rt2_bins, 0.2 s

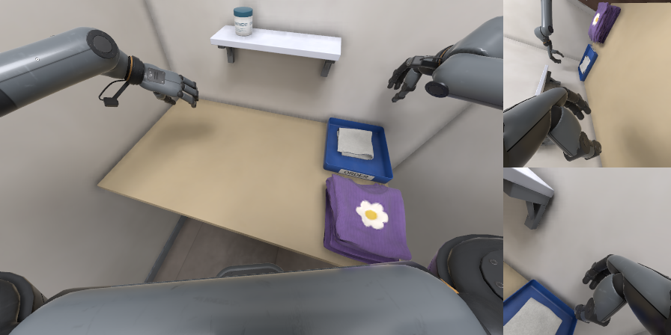R 594 -491 238, 18 -6 -98, 93 -30 19, 40, tips 17 19 123, 26 75 124, 6 75 125, -15 75 121. L 632 184 206, 52 -10 -85, 13 99 -3, 52, tips 17 -12 124, 27 -81 124, 6 -81 124, -16 -81 121. Base. Head -4 55. Camera 122 -5 538, 57 -4 -82, -7 -100 0

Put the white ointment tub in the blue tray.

0 125 126 146 126 120 130 148 128 128 128 128 128 128 128 128 128 128 128 128 128 128 128 128 128 128 115 128 128 128 128 128 128 128 128 128 128 128 128 128 128 128 128 128
